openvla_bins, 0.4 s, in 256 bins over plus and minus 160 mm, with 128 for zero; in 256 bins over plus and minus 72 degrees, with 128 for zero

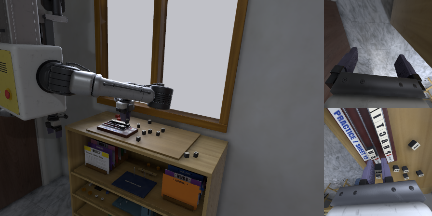R -210 61 1207, -6 95 29, 62 -20 76, 19. L -731 175 1431, -6 95 29, 81 22 -54, 94. Base. Camera 1326, 6 -95 -29

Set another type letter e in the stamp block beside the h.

90 135 141 129 113 124 0 128 128 128 128 128 128 255 128 128 128
